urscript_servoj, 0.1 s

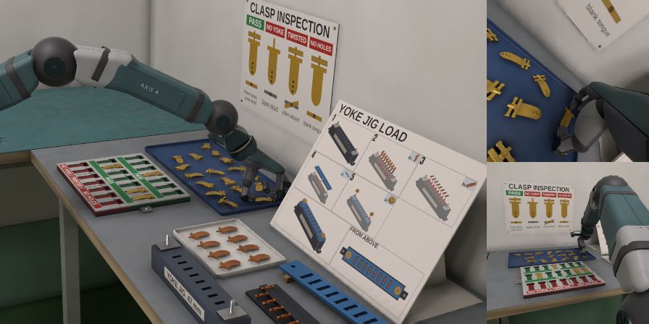R joints 84 54 61 27 -8, 148 -742 1, -8 -2 -100, 21 -98 0, 26, tips 16 18 107, 16 75 107, 6 44 69. Torso joints 475. Base. Camera -1359 -509 672, 93 -11 -35, -10 -99 6
servoj([1.4667, 0.9444, 1.0680, 0.4782, -0.1311])
rq_move(186)
set_thumb([0.016, 0.018, 0.107])
set_index([0.016, 0.075, 0.107])
set_middle([0.006, 0.044, 0.069])
set_torso([0.475])
set_base([0.000, 0.000, 0.0000])

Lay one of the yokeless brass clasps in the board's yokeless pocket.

servoj([1.4668, 0.9409, 1.0657, 0.4844, -0.1311])
rq_move(226)
set_thumb([0.016, 0.022, 0.106])
set_index([0.017, 0.071, 0.107])
set_middle([0.006, 0.044, 0.066])
